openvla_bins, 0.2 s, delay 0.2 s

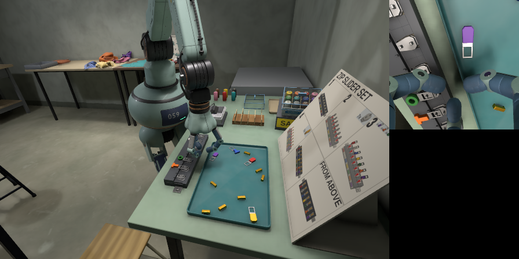R 25 73 665, 7 87 48, 45 40 -80, 24, tips 0 -20 132, 17 10 132, -17 10 132. Base. Camera 433, -8 -87 -48

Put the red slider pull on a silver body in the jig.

147 127 127 121 58 90 43 128 128 128 128 128 128 128 128 128 128 128 128
